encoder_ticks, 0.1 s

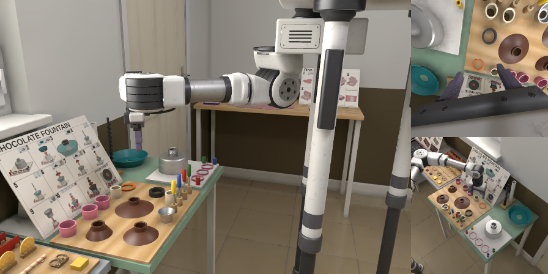R joints -43 91 93 107 89 87 91, 714 -90 190, -1 0 -100, -42 91 0, 74. Torso joints 675. Base. Camera 176 947 562, 26 -92 -29, -96 -27 0
1561,3087,3103,3267,3060,3040,3082,74,675,0,0,2048

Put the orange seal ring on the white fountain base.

1586,3049,3148,3197,3105,2999,3078,74,675,0,0,2048
